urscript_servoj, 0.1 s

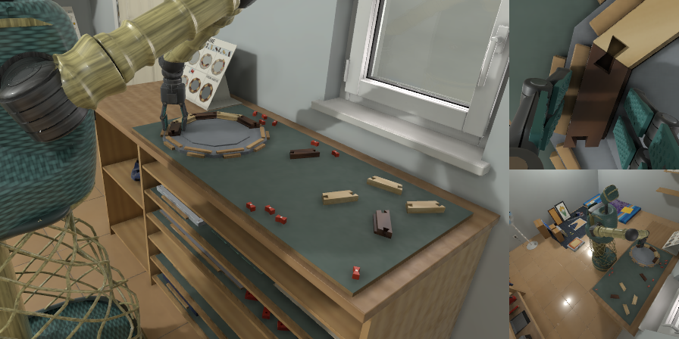R joints 117 -2 60 109 -70 -54 37, 526 228 51, 0 0 -100, 87 -50 0, 54. Torso joints 612. Base. Camera -25 -1106 625, 50 73 -46, 84 -54 5
servoj([2.0334, -0.0412, 1.0400, 1.8984, -1.2292, -0.9456, 0.6536])
rq_move(131)
set_torso([0.612])
set_base([0.000, 0.000, 0.0000])

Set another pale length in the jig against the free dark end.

servoj([2.0487, -0.0288, 1.0510, 1.9035, -1.2124, -0.9568, 0.6329])
set_base([0.000, 0.000, -0.0001])
